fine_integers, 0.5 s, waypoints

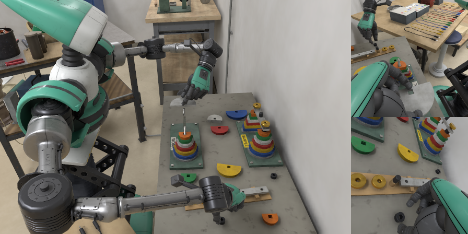R 516 -350 862, 0 0 -100, 50 87 0, 21, tips 15 22 124, 16 72 126, 6 44 74, -10 40 66, -21 39 60. L 422 79 987, -56 1 -83, -2 100 3, 27, tips 15 -17 124, 15 -73 125, 7 -45 63, -10 -43 56, -22 -42 51. Base. Camera 423 -850 1531, -3 83 -56, 100 1 -5
51629,-34972,86184,8066,30308,-16,2082,1475,2194,12445,1559,7177,12564,580,4376,7433,-989,4010,6587,-2107,3877,5978,42169,7943,98701,409,-25517,-269,2693,1462,-1709,12446,1547,-7337,12549,664,-4467,6324,-999,-4319,5571,-2182,-4194,5102,0,0,0

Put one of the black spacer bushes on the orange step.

51937,-34896,83458,8070,30316,-17,1273,1475,2695,12445,1458,6578,12564,570,4385,7452,-1003,4015,6508,-2083,3916,5961,42531,7666,95485,509,-25405,-440,1166,1586,-3221,12202,1647,-5937,12249,664,-4467,6224,-1031,-4263,5581,-2122,-4149,5111,0,8,-2
